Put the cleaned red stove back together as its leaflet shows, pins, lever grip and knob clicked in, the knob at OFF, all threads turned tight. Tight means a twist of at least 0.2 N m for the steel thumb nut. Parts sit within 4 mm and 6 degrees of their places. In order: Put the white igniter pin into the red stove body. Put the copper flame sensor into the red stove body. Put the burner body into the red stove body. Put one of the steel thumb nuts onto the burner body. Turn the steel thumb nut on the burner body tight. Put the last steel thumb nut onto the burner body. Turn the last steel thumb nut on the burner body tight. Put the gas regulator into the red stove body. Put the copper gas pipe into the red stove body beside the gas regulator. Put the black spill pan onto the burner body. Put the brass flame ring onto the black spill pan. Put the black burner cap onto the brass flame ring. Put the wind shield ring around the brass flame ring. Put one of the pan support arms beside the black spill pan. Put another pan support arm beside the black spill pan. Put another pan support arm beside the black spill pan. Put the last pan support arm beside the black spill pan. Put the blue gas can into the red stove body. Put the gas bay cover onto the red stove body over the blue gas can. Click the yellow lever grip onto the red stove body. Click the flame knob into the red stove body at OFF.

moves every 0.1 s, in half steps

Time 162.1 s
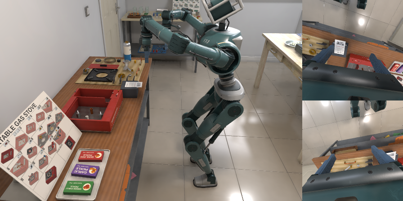C532 R527639657500600500496500400110e565596721 L494631579501600499496499400110e532586515

hold
R500494500 L500494500
R500480500e500482500 L500480500e500482500
R500464500e500464500 L500464500e500464500
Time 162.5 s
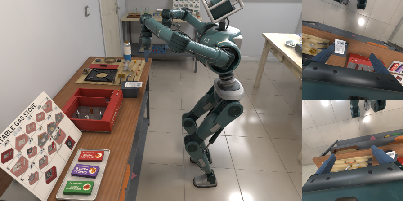C532 R527637657500600500496500400110e565595721 L494629579501600499496499400110e532585515

R500452500e500454500 L500452500e500452500
R500450500e500452500 L500450500e500452502
R500452500e500454498 L500450500e500454502
R500460500e500458500 L500460500e500460500
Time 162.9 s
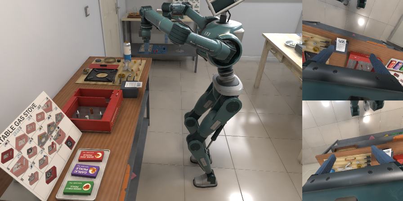C532 R527625657500600500496500400110e565585721 L494617579501600499496499400110e532575515

R500476500e500468502 L500476500e500470498
L500494500
hold
hold
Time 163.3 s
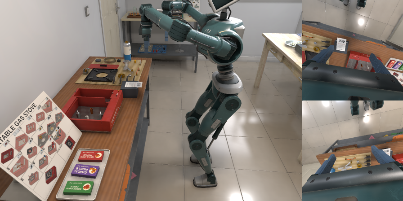C532 R527624657500600500496500400110e565581721 L494616579501600499496499400110e532571515

hold
hold
R502500498
R501500496496502499500
R504502487491506498500
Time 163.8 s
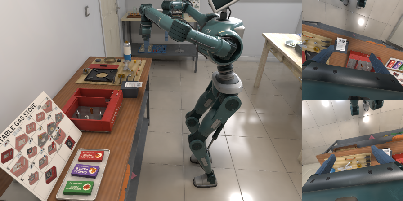C532 R527624657501600499496499400110e565581721 L494616579501600499496499400110e532571515

R506504479485510497500
R509504470480514493500
R511500461474520491500
R514496453467524488500
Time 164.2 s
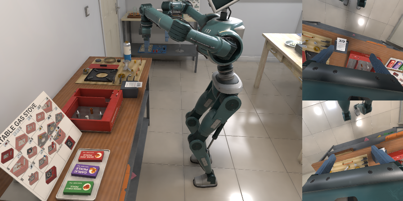C532 R529624651504599485485486402110e566583722 L494616579501600499496499400110e532571515

R514492445461530485500
R513486439456534480500
R512476435453540474500
R510464431449546467500e517516513
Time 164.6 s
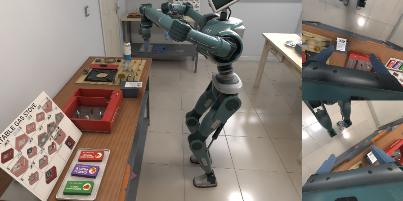C532 R532621638511588454458462417110e568587725 L494616579501600499496499400110e532571515

R502450433444550461500e521516514
R493438438441554456500
R482426446440560448500
R470414459436562439500
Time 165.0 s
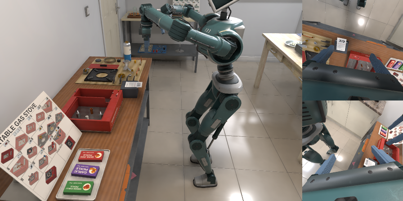C532 R530609625509558419419457460110e572591727 L494616579501600499496499400110e532571515

R455408476433562433500
R436406497429564426500
R420410521428564420500
R407420546425564414500
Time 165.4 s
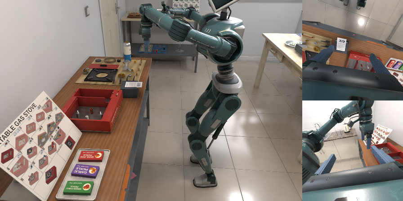C532 R518589624485513402401503516110e579596730 L494616579501600499496499400110e532571515

R397436572423564411500
R390458598418564407500
R390484620416564406500
R399514637414562406500
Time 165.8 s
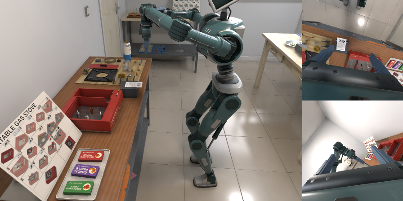C532 R495580642440486421442575531110e587600733 L494616579501600499496499400110e532571515

R414542650412564408500
R432572659410566411500
R456596659411568415500
R484614655414570418500
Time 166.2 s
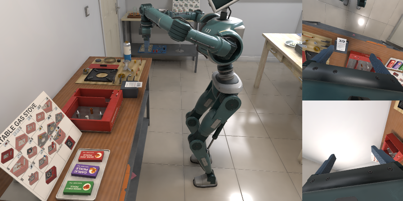C532 R481594675406501465508598481110e596602734 L494616579501600499496499400110e532571515

R511624650417572424500
R539624645420578429500
R566614638425582436500
R587592632429584444500
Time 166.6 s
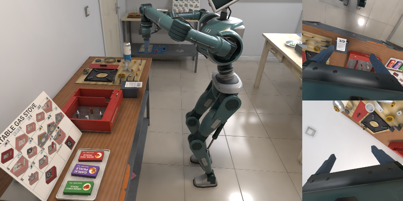C532 R487619705410543505523558422110e605601734 L494616579501600499496499400110e532571515

R604570623432588453500
R616550611437588459500
R621532594444586463500
R622518575451582468500e547478489
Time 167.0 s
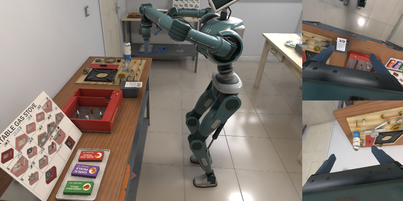C532 R511631729440576526477515404110e617599733 L494616579501600499496499400110e532571515

R620506555456578473500
R615498538463570474500
R604492526467562478500
R594488513472556481500e532482488
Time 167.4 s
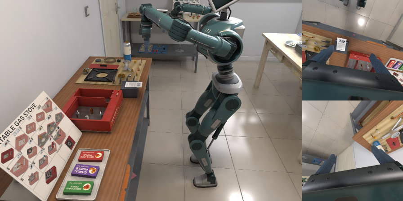C532 R532632737467591526437499422110e626595730 L494616579501600499496499400110e532571515

R582484505476548482500e530482488
R569484501481540483500e521482490
R557486498485532486500
R546486498490526490500
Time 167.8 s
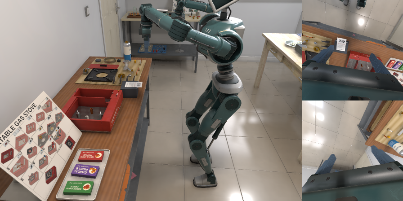C532 R550629738488598518413498450110e631591728 L494616579501600499496499400110e532571515

R534488496492520491500
R522492498495512493500
hold
R502500500
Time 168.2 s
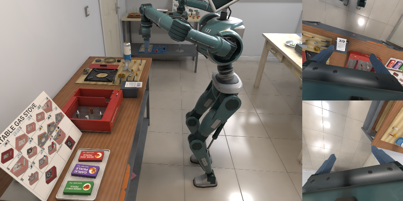C532 R555627738494599514409500459110e632590727 L494616579501600499496499400110e532571515

R500500500500500500500
hold
hold
B500500502
B500500508
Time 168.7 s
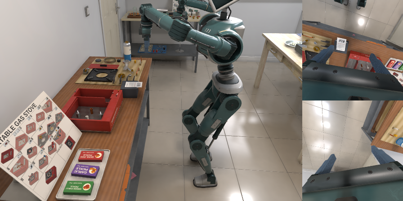C532 R555627737494599514409500459110e632590727 L494616578501600499496499400110e532571515

B500500518
B500500528
B500500538
B500500546
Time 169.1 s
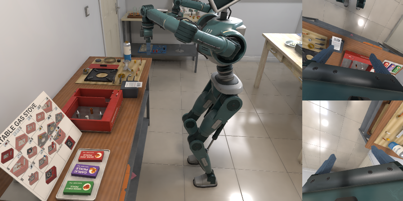C532 R543627732493599514413500451110e622590728 L497616568501600499505499400110e539571509

B500500554
B500500561
B500500567
B500500573
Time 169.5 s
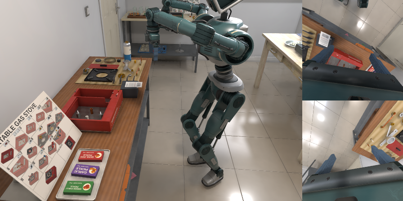C532 R520627717490599512424500436110e600590728 L504616547501600499523499403110e555571497

B500500578
B500500581
B500500583
B500500584
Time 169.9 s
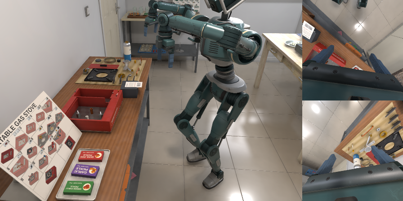C532 R494627691488599510441500419110e570590722 L520616523501600500546499411110e581571487

B500500583
B500500582
B500500580
B500500576
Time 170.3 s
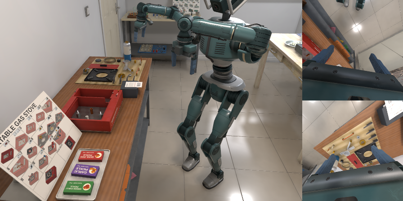C532 R476627660486599506462500408110e542590708 L540616503501600500565499424110e609571482

B500500571
B500500566
B500500559
B500500551
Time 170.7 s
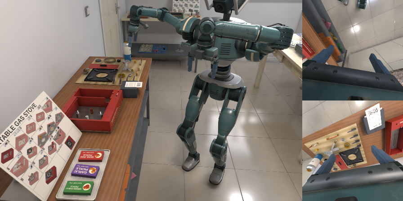C532 R467627634485599504480501402110e522590692 L559616491501600500578499438110e631571484

B500500543
B500500534
B500500525
B500500515
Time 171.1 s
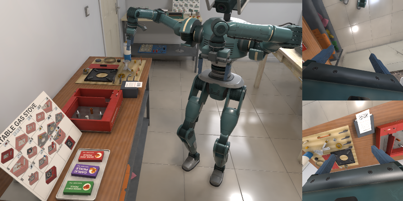C532 R464627620484599502489500401110e512590682 L570616487501600500584499445110e643571487

B500500506
hold
hold
hold
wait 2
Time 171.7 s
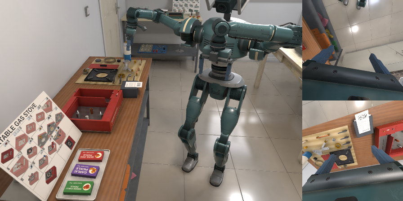C532 R464627620484599502489500401110e512590681 L570616487501600500584499446110e644571487

L498502501
L495504507503502500500
L490508513507502502500
L484512519510502505500e493520492
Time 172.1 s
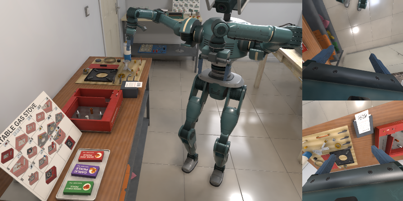C532 R464627620484599502489500401110e512590681 L569617489500600503584502445110e644571487

L480518525511504506500e489528491
L476520531514504507500e487530490
L473522539519504507500e485538489
L470522545523504509500e481548487
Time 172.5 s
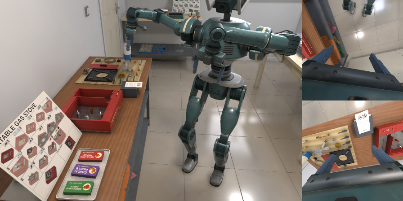C532 R464627620484599502489500401110e512590681 L564620495496599513582511444110e641578485

L468524549525506510500e482552489
L466522556529504512500e481556490
L466520561532504512500e479564491
L467518563536502514500e481570493
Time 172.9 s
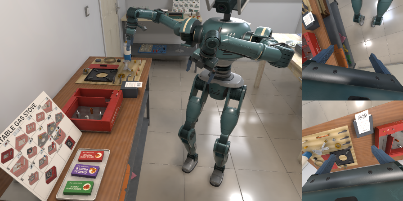C532 R464627620484599502489500401110e512590681 L557625508488593536578531446110e637590483

L467514563539502514500e483576496
Re500498500 L468506561541500514500e484582500
L469500559546496516500e490586503
L473496555548494516500e492596509
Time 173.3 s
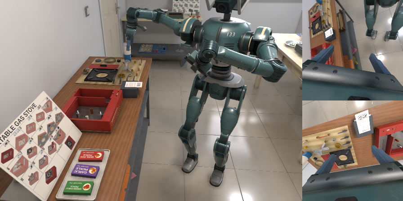C532 R464627620484599502489500401110e512590681 L551627519479578559574552458110e634607482

L475490548550494515500e493598516
L477486535553490515500e495600522
L478486524556488516500e502602530
L481488508557484517500e504602536
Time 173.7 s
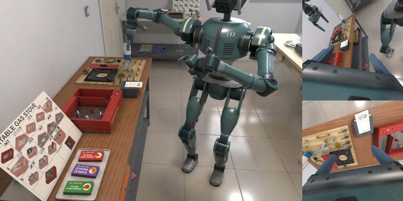C532 R464627620484599502489500401110e512590681 L545624527465543583568573491110e633628487

L482492492557482517500e509600545
L482504476554478517500e513600552
L482518460554474517500e517596559
L484534445553468518500e521594567
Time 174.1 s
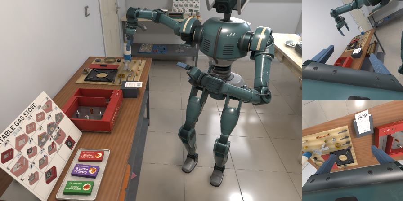C532 R464627620484599502489500401110e512590681 L542625521447503585557576533110e636648497

L488554434548464516500e526588573
L494574429544460512500e528580579
L503594426543456508500e532572583
L513612426541452502500e536564588
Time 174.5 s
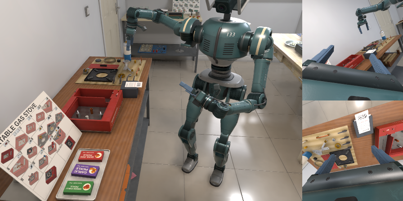C532 R464627620484599502489500401110e512590681 L541642506425473561535562570110e641665514

L524636424540448495500e540556590
L537666421539446485500e543548587
L556706421542442469500e550538583
L584748425546440452500e557528578
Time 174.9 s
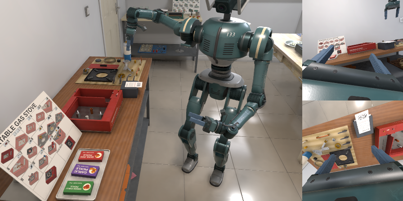C532 R464627620484599502489500401110e512590681 L551680489405475517508534594110e650676532

L621786435550440439500e563520570
L659800455551442430500e565512557
L686784480547446428500e563504546
L700748505542452429500e557498535
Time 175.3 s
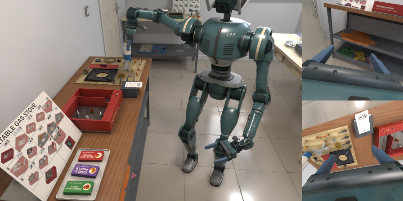C532 R464627620484599502489500401110e512590681 L585740482406525477477503597110e663678544

L702710524537460436500e550494528
L700674536533464443500
L692644546527468448500
L676612549522472452500
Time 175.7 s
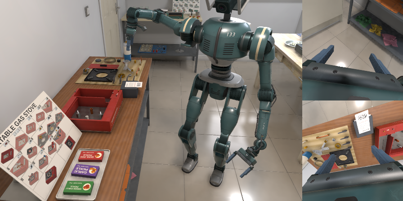C532 R464627620484599502489500401110e512590681 L626775491432565467453496588110e673677549

L658586549519476457500
L637566546515480466500
L612548541512484474500
L583532529509490479500
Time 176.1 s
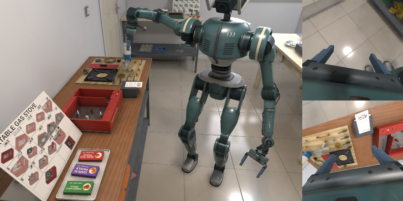C532 R464627620484599502489500401110e512590681 L651787499451581466442499581110e678676552

L555520521505494485500
L526510509
hold
hold
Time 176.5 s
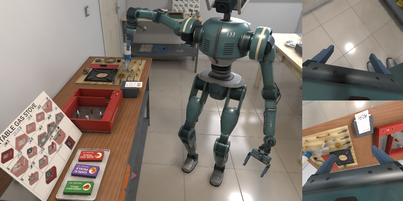C532 R464627620484599502489500401110e512590681 L659790502458585467440501580110e680675552

hold
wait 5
B499499500
B495495500
L498498501 B488490500
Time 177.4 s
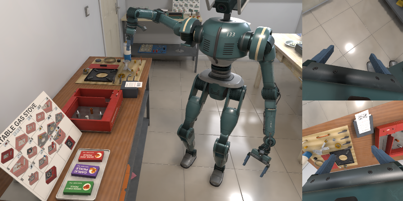C532 R464627620484599502489500401110e511590682 L658790503458584467440501580110e679675553

B480484500
B474479500
B469474500
B464470500
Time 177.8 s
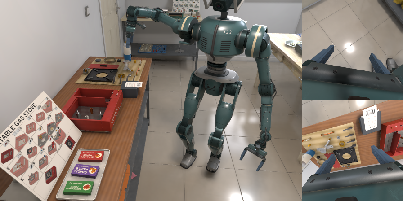C532 R462627633484599502489500401110e510590695 L657789516458584467440501580110e678675566

L500500500 B460467500
B458464500
B456463500
B455463500
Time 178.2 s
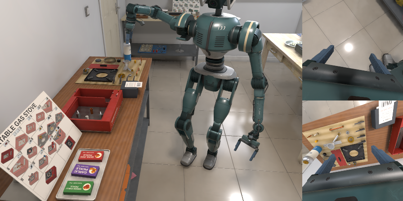C532 R459627656484599502489500401110e507590718 L654789539458584467440501580110e675675589

B456463500
B458464500
B461467500
B464470500
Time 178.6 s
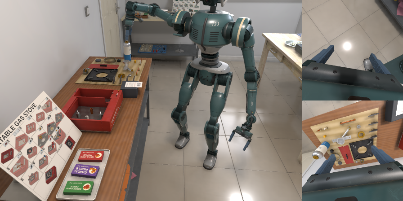C532 R457627677484599502489500401110e504590741 L651789559458584467440501580110e672675612

B469474500
B474479500
B481484500
B487489500
